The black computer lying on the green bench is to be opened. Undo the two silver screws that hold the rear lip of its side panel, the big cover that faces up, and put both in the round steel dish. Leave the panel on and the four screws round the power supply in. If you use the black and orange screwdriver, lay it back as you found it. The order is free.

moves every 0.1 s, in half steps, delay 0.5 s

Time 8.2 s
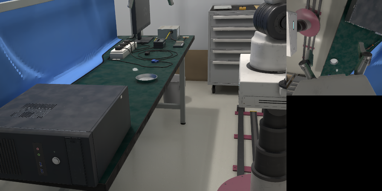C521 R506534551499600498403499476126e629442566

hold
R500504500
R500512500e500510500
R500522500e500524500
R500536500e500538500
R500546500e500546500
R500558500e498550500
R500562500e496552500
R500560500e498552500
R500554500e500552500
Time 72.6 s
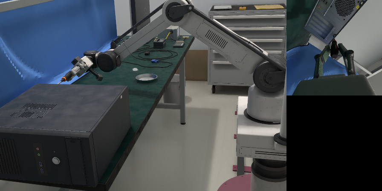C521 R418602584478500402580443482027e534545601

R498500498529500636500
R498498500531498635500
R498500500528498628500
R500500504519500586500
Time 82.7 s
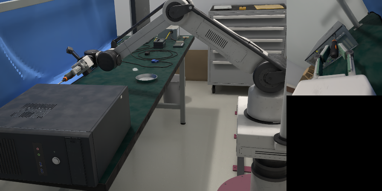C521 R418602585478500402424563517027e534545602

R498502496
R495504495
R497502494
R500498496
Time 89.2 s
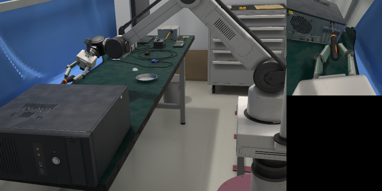C521 R418605583460530414414456524027e545528596

R502502520493496477500
R503500510496498486500
hold
hold
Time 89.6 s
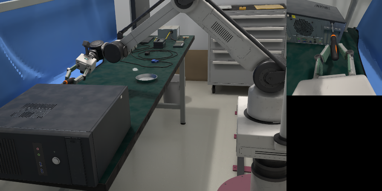C521 R419607585465527410409467526027e542532598

hold
R511500511500502500500
R523502523500504500500
R537506538498506500500
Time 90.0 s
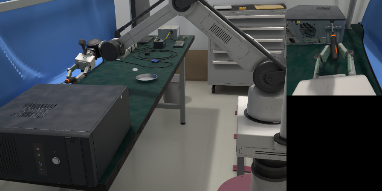C521 R419607588471528408405482524027e541535600

R548510545498508498500
R557510555498508496500
R568508562500510496500
R573510574500510496500
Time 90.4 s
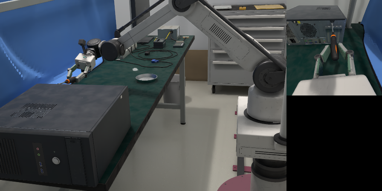C521 R420607589471529409405483525027e541535600

R584514578498512496500
R589514586497514494500
R593516589497514494500
R596512591499514494500
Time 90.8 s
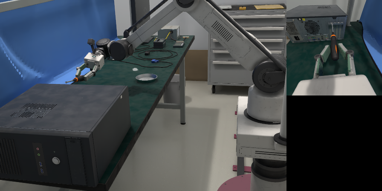C521 R429609597467528410406484530027e545532603

R596514591499514494500
R599514589497516494500
R597516589498516496500
R597516589498516496500
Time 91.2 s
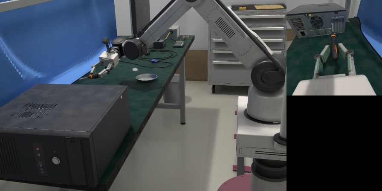C521 R443611611460527412408487538027e553527608

R596516591498514496500
R596514591497514494500
R596514591497514494500
R597512589499516494500
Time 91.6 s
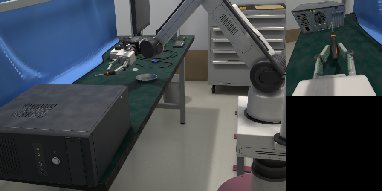C521 R460614627453528416412491546027e562523614

R597514589500516496500
R595514587500516496500
R591514588498514496500
R589512582497514494500
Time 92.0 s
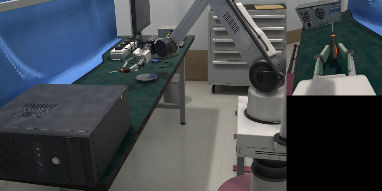C521 R477616643446527421416493555027e571522621

R584512574498514496500
R575510567500512496500
R568508560500512496500
R559508553500510496500
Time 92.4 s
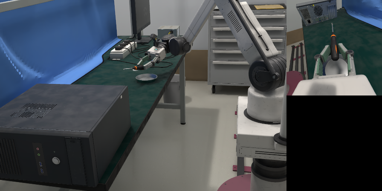C521 R494619659439528426422496563027e580521627

R550508548498508498500
R541508541498506498500
R536504534500506498500
R524500519
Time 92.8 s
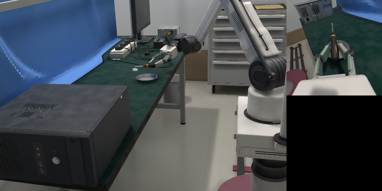C521 R508621672434529431428498569027e587522633

R511500509
R500502502500500500500
hold
R500500500
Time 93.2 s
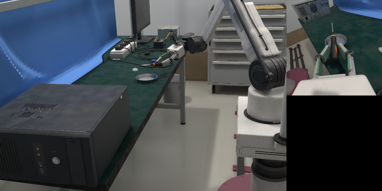C521 R517622680431529434431500572027e592524636

hold
R500502500
R502512504503500496500
R503522506509500491500
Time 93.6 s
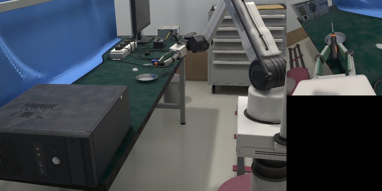C521 R519622682430530435432500573027e594524637

R505530505512500486500
R502534504514500484500
R502528504516500482500
R500520502518500482500
R500510500518500482500
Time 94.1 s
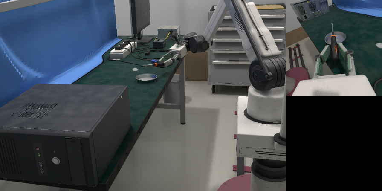C521 R519623682430531435432500573027e594524637

R498502498516500482500
R498492498516500482500
R496486498516500482500
R496484497516500482500
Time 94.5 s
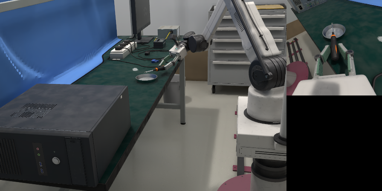C521 R520629683434543438432501573027e594523636

R496482497516500482500
R495480495516500482500
R497478492518502484500
R493478493518500484500
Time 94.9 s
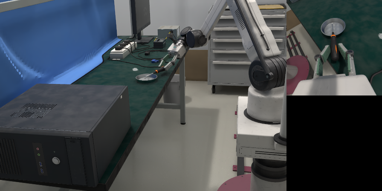C521 R520629683440556443432501573027e594519631

R493478493516500484500
R491480495514500484500
R491482495512500486500
R496480497
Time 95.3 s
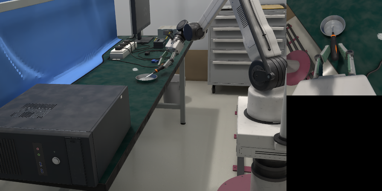C521 R519625682446567449432501573027e594514624

R500480500500500500500
R506476503491502509500
R507468507486500516500
R509460507482500520500
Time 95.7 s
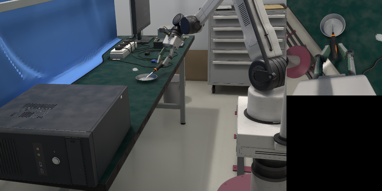C521 R518622681453577456432501573027e595509616

R509458507482500520500
R507472505486500516500
R502486504
hold
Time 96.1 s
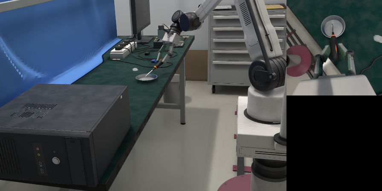C521 R518618681453577456432501574027e595507613

hold
hold
R490498481498496500500
R477492462498492500500
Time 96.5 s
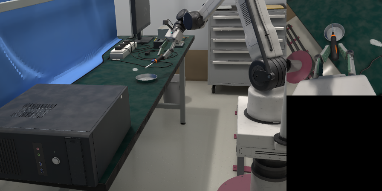C521 R519612682445567450432500574027e597508615

R464492438496488502500
R459490424494486503500
R449490412493482505500
R444488402493480505500
R437486395493478505500
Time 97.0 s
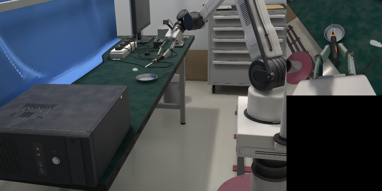C521 R519612682445566449432501573027e597508616

R439486393493480505500
R437486393491480505500
R436486391491480505500
R434488391491478505500
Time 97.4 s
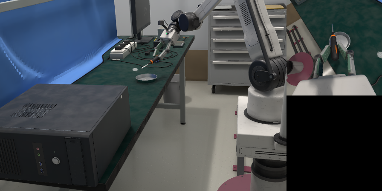C521 R512610669449564442426501567027e595507612

R434488389491478505500
R434486391493478505500
R434484389493480505500
R434484389493480505500
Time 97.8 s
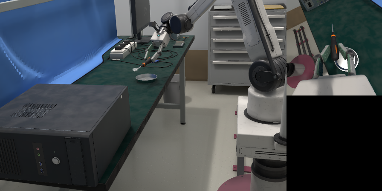C521 R501608651455560434418502558027e590506607

R434488387491480505500
R434488387491480505500
R436488389493480505500
R441488394493482505500
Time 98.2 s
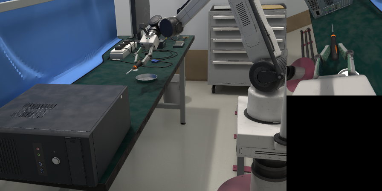C521 R489606632463555425411502546027e585506602

R446488402494484503500
R453490411494488503500
R458494418494490503500
R469496425
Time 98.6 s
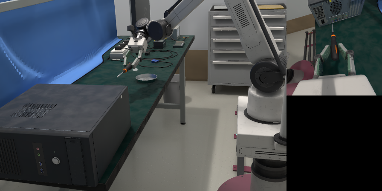C521 R478604612471551419406502535027e578507598

R476498432496496502500
R485498443
R488500455
R494500470
